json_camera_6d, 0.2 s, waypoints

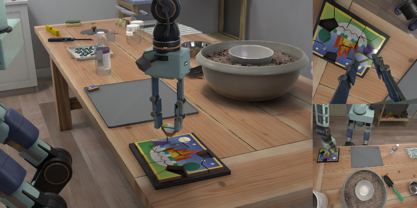R 29 42 1087, 3 93 37, -90 -14 42, 41. Base. Camera 510, -3 -93 -37
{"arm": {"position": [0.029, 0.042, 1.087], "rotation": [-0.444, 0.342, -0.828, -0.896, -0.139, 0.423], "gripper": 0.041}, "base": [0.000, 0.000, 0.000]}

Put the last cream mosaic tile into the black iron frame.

{"arm": {"position": [0.034, 0.068, 1.032], "rotation": [-0.163, 0.367, -0.916, -0.986, -0.025, 0.165], "gripper": 0.034}, "base": [0.000, 0.000, 0.000]}
